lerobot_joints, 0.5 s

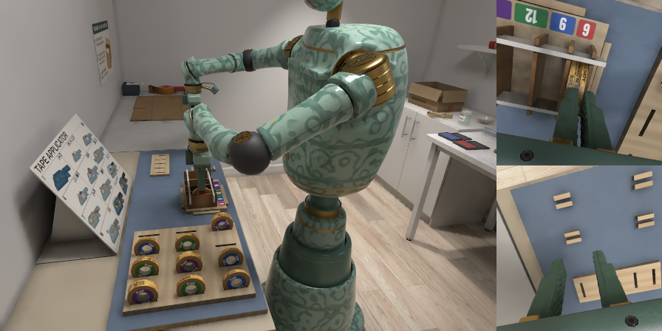R joints 65 66 -67 106 112 -109 71, 430 -364 175, -1 -1 -100, -4 100 -1, 30. L joints 67 17 -83 95 99 -110 115, 421 34 103, 0 1 -100, -5 100 1, 5. Torso joints 382. Base. Camera 448 948 602, -17 -89 -43, -99 17 4
{"right_j1.pos": 64.8, "right_j2.pos": 66.2, "right_j3.pos": -66.6, "right_j4.pos": 106.4, "right_j5.pos": 112.4, "right_j6.pos": -108.9, "right_j7.pos": 70.6, "right_grip.pos": 27, "left_j1.pos": 67.5, "left_j2.pos": 17.2, "left_j3.pos": -83.3, "left_j4.pos": 94.7, "left_j5.pos": 99.3, "left_j6.pos": -110.3, "left_j7.pos": 114.5, "left_grip.pos": 5, "t1.pos": 381.6, "forward.pos": 0.0, "left.pos": 0.0, "turn_left.pos": 0.0}

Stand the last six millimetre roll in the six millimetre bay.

{"right_j1.pos": 64.8, "right_j2.pos": 66.2, "right_j3.pos": -66.6, "right_j4.pos": 106.4, "right_j5.pos": 112.4, "right_j6.pos": -108.8, "right_j7.pos": 70.6, "right_grip.pos": 27, "left_j1.pos": 67.3, "left_j2.pos": 17.2, "left_j3.pos": -83.3, "left_j4.pos": 94.5, "left_j5.pos": 99.0, "left_j6.pos": -110.1, "left_j7.pos": 114.3, "left_grip.pos": 19, "t1.pos": 381.6, "forward.pos": 0.1, "left.pos": 0.0, "turn_left.pos": 0.0}
